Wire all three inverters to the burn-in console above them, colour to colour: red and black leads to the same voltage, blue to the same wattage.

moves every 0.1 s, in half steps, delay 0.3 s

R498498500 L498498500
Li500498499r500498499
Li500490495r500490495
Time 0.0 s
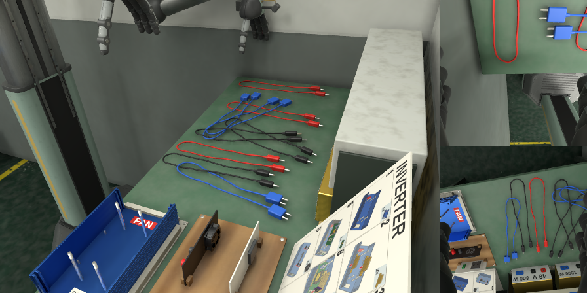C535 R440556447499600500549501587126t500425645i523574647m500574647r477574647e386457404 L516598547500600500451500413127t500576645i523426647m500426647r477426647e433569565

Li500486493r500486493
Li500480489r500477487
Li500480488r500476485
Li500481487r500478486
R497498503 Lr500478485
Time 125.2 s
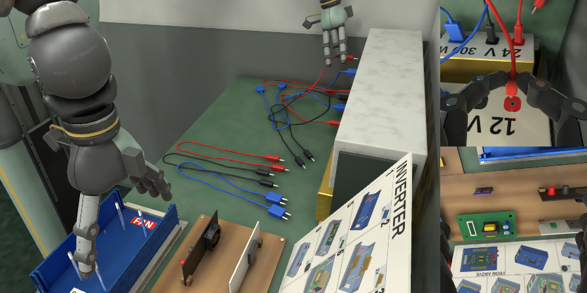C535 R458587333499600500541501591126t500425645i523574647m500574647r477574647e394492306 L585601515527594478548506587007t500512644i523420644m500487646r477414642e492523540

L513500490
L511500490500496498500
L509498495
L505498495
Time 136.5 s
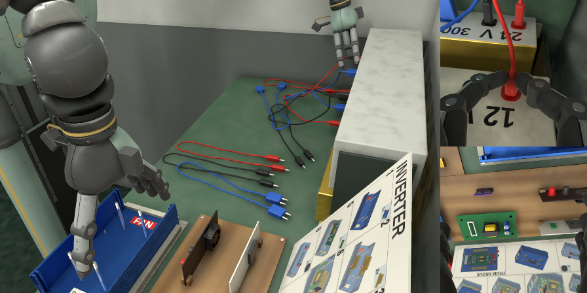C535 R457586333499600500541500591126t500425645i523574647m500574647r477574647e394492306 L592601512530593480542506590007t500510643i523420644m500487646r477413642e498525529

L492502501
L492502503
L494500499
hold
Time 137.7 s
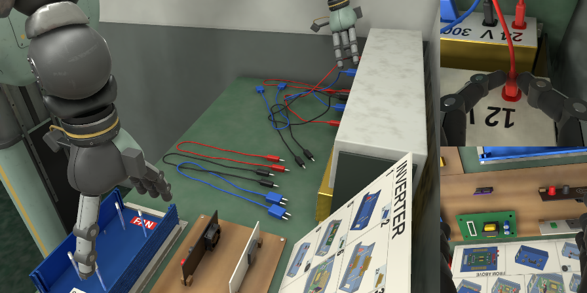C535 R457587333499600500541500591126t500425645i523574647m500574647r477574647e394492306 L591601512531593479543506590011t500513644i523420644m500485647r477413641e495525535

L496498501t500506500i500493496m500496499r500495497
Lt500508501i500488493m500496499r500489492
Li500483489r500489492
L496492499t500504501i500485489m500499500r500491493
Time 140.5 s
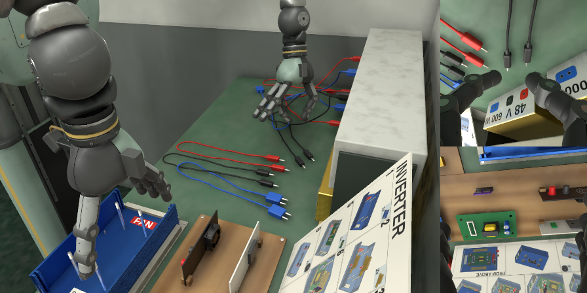C535 R458587333499600500541500591126t500425645i523574647m500574647r477574647e394492306 L539619445501594465597507523024t500521645i523397629m500480646r477400631e497533530

L511498480
L501496496
L498496502
hold
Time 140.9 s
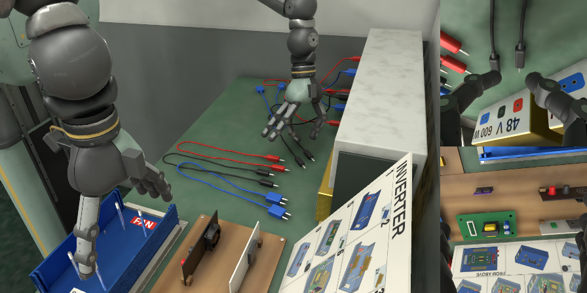C535 R458587333499600500541500591126t500425645i523574647m500574647r477574647e394492306 L544625439502594465597507523024t500521645i523397629m500480646r477400631e500536522

hold
hold
L500514498e506498487
L502530498500498500500e506506483
L502536498e502520484
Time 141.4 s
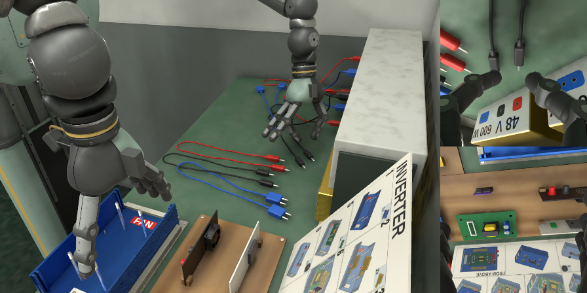C535 R457587333499600500541500591126t500425645i523574647m500574647r477574647e394492306 L544625439502594465597507523024t500521645i523397629m500480646r477400631e500536522

L500538500e500522486
L498532502
L498522500
L498510500
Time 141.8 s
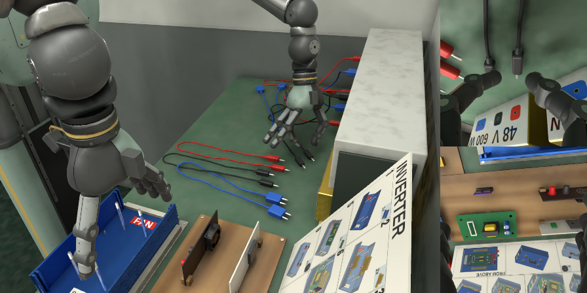C535 R458587333499600500541500591126t500425645i523574647m500574647r477574647e394492306 L544631438502594465597507524024t500521645i523397629m500480646r477400631e500538520

hold
hold
L496500503t500497500m500503500r500497498
L495498505t500496500m500504500
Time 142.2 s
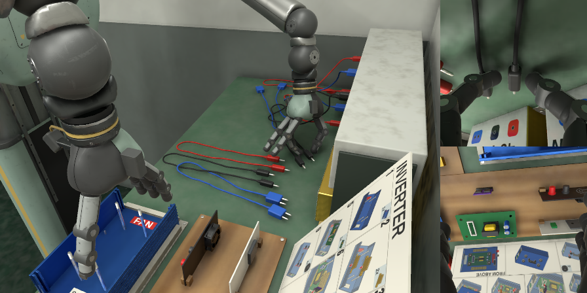C535 R457587333499600500541500591126t500425645i523574647m500574647r477574647e394492306 L544635439503594465597506524023t500521645i523397629m500480646r477400631e500540519

hold
L498498502t500496500m500504500
Lt500496500m500504500
Lt500496500m500504500
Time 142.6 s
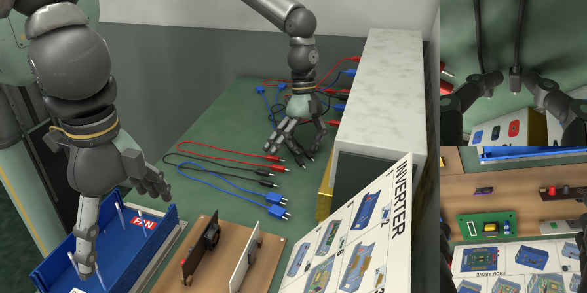C535 R458587333499600500541500591126t500425645i523574647m500574647r477574647e394492306 L544635439502594465597506524018t500518645i523397629m500483646r477398630e500540520

Lt500496500m500504500
L498496500t500495498i500501501m500508497r500501501
L496486503500494500500t500482491i500505504m500527485r500505504
L497474505500486500500t500471483i500506505m500542470r500506505
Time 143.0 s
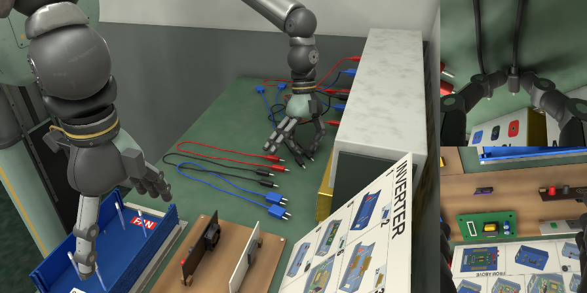C535 R458587333499600500541500591126t500425645i523574647m500574647r477574647e394492306 L544635439502594465597507524012t500515645i523397629m500486647r477397629e500540520

L500466512500478500500t500468480i500506505m500545465r500506505
L501466518500474500500i500506505r500506505
L501476524500468500500i500506505m500544466r500506505
L504488528500464500500i500507505r500507505
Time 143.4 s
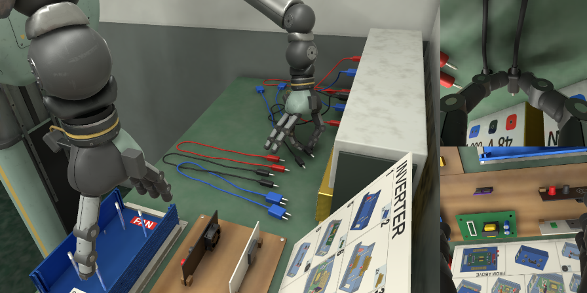C535 R458587333499600500541500591126t500425645i523574647m500574647r477574647e394492306 L544631440506594466594507533007t500513644i523403634m500489645r477403633e499538523

L506496529500464500500i500507504r500507504
L506498531500464500500
L509498535500466500500i500505503r500505503
L507498537500466500500i500507504r500507504
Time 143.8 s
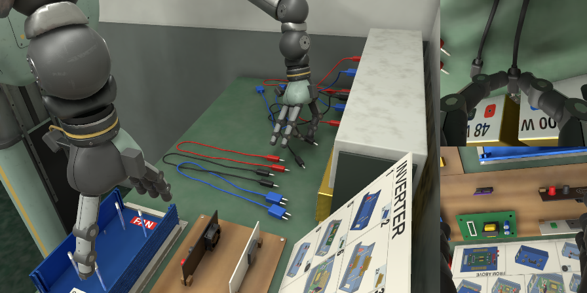C535 R457587333499600500541500591126t500425645i523574647m500574647r477574647e394492306 L545628446514594468582507556007t500513643i523411640m500488645r477411640e497538529

L507498537500464500500
L507498533500464500500
L510500529500466500500
L511502521500472500500
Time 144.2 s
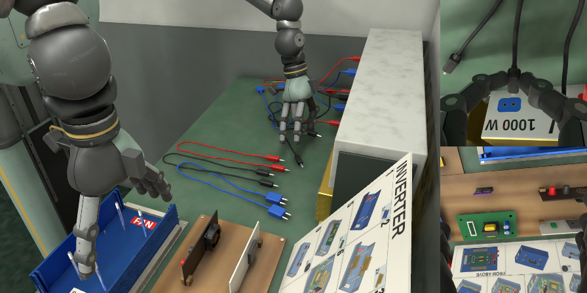C535 R458587333499600500541500591126t500425645i523574647m500574647r477574647e394492306 L548628454522594473565507576007t500513643i523418643m500488645r477418643e494538534

L521506509500484498500
L528510498i500501500r500502500
L520506495
L506500499i500502500r500502501
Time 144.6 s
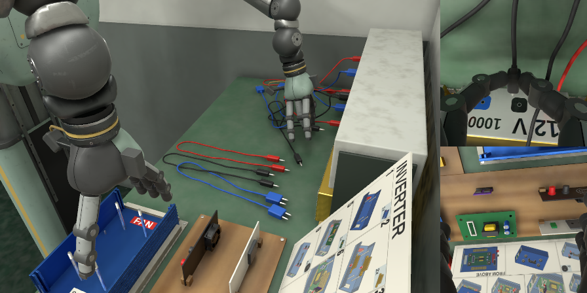C535 R457587333499600500541500591126t500425645i523574647m500574647r477574647e394492306 L551629458527594478548507588007t500513643i523419644m500488645r477419644e493539535

hold
hold
hold
L509500495500496500500e510496482
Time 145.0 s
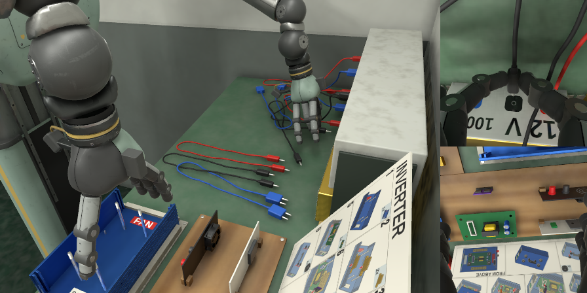C535 R458587333499600500541500591126t500425645i523574647m500574647r477574647e394492306 L554630458527594478548507588007t500513643i523422644m500488645r477421645e494540533

L519500489500494500500
L519500489
L513498494
L509496495500500500500
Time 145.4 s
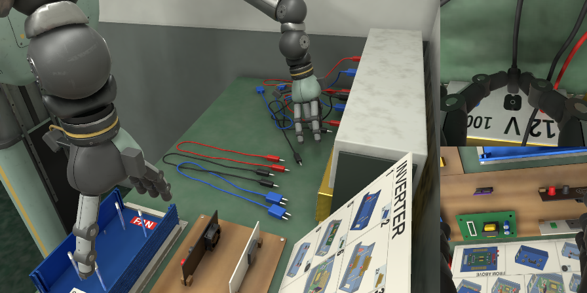C535 R458587333499600500541500591126t500425645i523574647m500574647r477574647e394491306 L556630457528594478546507589007t500513643i523422644m500488645r477422645e495539531

L508496497
L506498497
L504498497
hold
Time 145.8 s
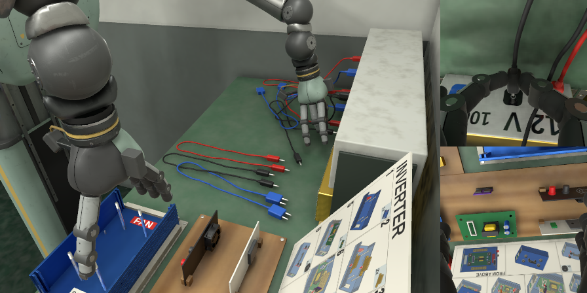C535 R457587333499600500541500591126t500425645i523574647m500574647r477574647e394492306 L559630455528594479546507589007t500513643i523422644m500488645r477422645e497539528

hold
L507500495
L517500492
L522500487
